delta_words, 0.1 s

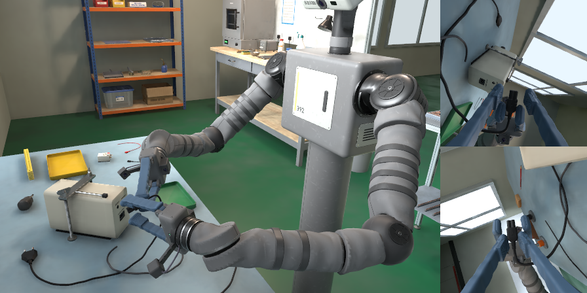R -172 432 716, 2 15 -99, 19 97 16, 18. L -192 440 686, -80 8 59, -21 -97 -15, 40. Camera 591, 0 38 93, 100 -1 0

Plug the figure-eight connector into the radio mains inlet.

R down 1 away 1 tipaway 1 close 18 L right 22 up 2 near 16
